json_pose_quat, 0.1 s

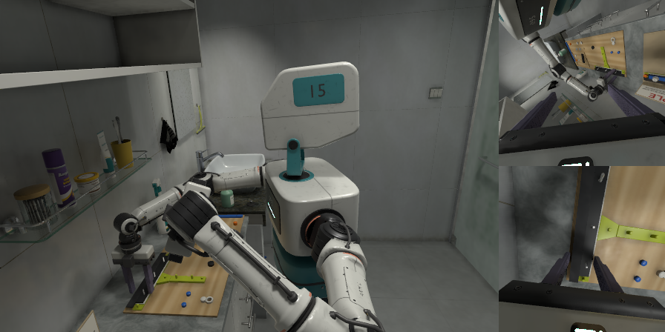R 604 -107 35, -1 1 -100, -97 25 1, 59. L 382 168 425, 16 -86 -48, 38 51 -77, 128. Base. Camera 296 804 765, -11 -94 -33, -99 13 -7
{"right": {"position": [0.604, -0.107, 0.035], "rotation": [0.003, 0.611, -0.792, -0.006], "gripper": 0.059}, "left": {"position": [0.382, 0.168, 0.425], "rotation": [0.167, 0.131, 0.852, -0.479], "gripper": 0.128}, "base": [0.000, 0.000, 0.000]}

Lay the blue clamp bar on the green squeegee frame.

{"right": {"position": [0.603, -0.108, 0.053], "rotation": [0.004, 0.612, -0.791, -0.006]}}
